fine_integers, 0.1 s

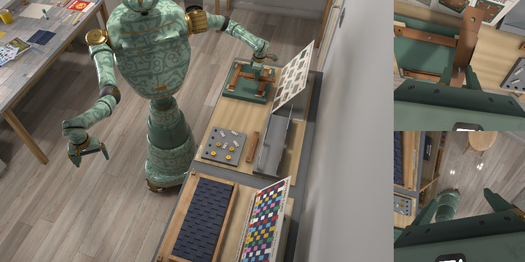R 575 -360 403, 0 1 -100, 0 -100 -1, 110. L 114 559 191, 1 0 -100, 82 -57 1, 29. Base. Camera 1413 -76 1510, -61 12 -79, 26 96 -6
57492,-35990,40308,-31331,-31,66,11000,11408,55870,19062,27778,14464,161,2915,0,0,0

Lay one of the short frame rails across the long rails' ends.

57527,-35989,40268,-31341,-27,77,11000,5231,57757,17273,27712,14702,39,2022,19,-3,2
